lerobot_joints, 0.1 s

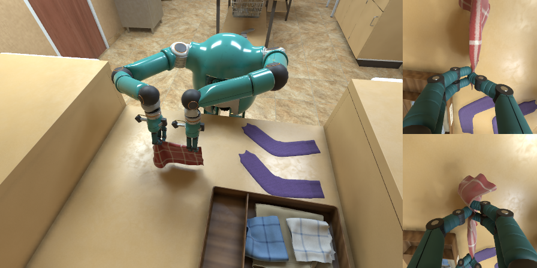R joints 91 62 -53 97 89 -101 -126, 518 -205 176, 11 1 -99, -99 -3 -11, 0, tips 0 -4 142, 12 7 144, -12 7 145. L joints 124 29 -91 74 -72 80 -111, 518 -52 177, 12 0 -99, -99 -2 -12, 0, tips 0 4 142, 12 -6 144, -12 -6 144. Torso joints 459. Base. Camera 1010 120 878, -62 -17 -77, -22 98 -5
{"right_j1.pos": 91.2, "right_j2.pos": 61.6, "right_j3.pos": -53.5, "right_j4.pos": 97.4, "right_j5.pos": 89.1, "right_j6.pos": -100.9, "right_j7.pos": -126.3, "right_grip.pos": 0, "right_thumb_x.pos": 0.0, "right_thumb_y.pos": -4.4, "right_thumb_z.pos": 141.8, "right_index_x.pos": 11.5, "right_index_y.pos": 6.9, "right_index_z.pos": 144.4, "right_middle_x.pos": -11.5, "right_middle_y.pos": 6.8, "right_middle_z.pos": 144.5, "left_j1.pos": 124.2, "left_j2.pos": 28.6, "left_j3.pos": -91.2, "left_j4.pos": 73.6, "left_j5.pos": -71.5, "left_j6.pos": 80.2, "left_j7.pos": -110.5, "left_grip.pos": 0, "left_thumb_x.pos": 0.0, "left_thumb_y.pos": 4.3, "left_thumb_z.pos": 142.2, "left_index_x.pos": 11.5, "left_index_y.pos": -5.7, "left_index_z.pos": 144.4, "left_middle_x.pos": -11.5, "left_middle_y.pos": -6.2, "left_middle_z.pos": 144.4, "t1.pos": 459.1, "forward.pos": 0.0, "left.pos": 0.0, "turn_left.pos": 0.0}

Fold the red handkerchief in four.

{"right_j1.pos": 91.3, "right_j2.pos": 63.3, "right_j3.pos": -53.3, "right_j4.pos": 102.1, "right_j5.pos": 90.7, "right_j6.pos": -100.9, "right_j7.pos": -122.8, "right_grip.pos": 0, "right_thumb_x.pos": 0.0, "right_thumb_y.pos": 9.6, "right_thumb_z.pos": 133.8, "right_index_x.pos": 11.5, "right_index_y.pos": -6.1, "right_index_z.pos": 138.3, "right_middle_x.pos": -11.5, "right_middle_y.pos": -6.2, "right_middle_z.pos": 138.4, "left_j1.pos": 125.1, "left_j2.pos": 31.2, "left_j3.pos": -90.9, "left_j4.pos": 79.8, "left_j5.pos": -71.6, "left_j6.pos": 79.6, "left_j7.pos": -106.8, "left_grip.pos": 0, "left_thumb_x.pos": 0.0, "left_thumb_y.pos": -10.4, "left_thumb_z.pos": 133.9, "left_index_x.pos": 11.5, "left_index_y.pos": 7.1, "left_index_z.pos": 138.2, "left_middle_x.pos": -11.5, "left_middle_y.pos": 6.8, "left_middle_z.pos": 138.2, "t1.pos": 458.3, "forward.pos": -0.1, "left.pos": 0.0, "turn_left.pos": 0.0}
